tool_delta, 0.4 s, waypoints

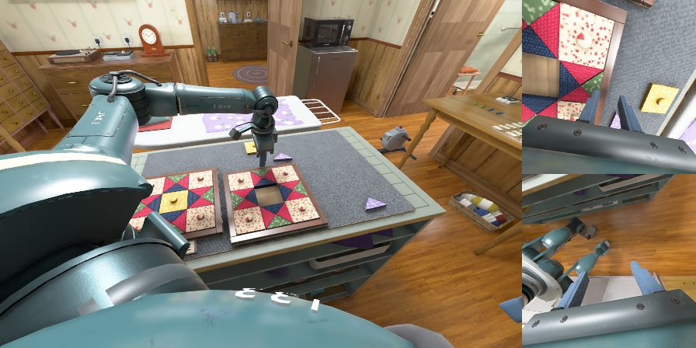R 358 296 73, -22 97 -6, 93 23 29, 75. L -1 407 513, -4 99 14, -22 -14 96, 33. Base. Head 38 43. Camera 472, 0 68 73, 100 0 0

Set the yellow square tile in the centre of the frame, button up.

R500500500 L492637524516500500500 B500500500
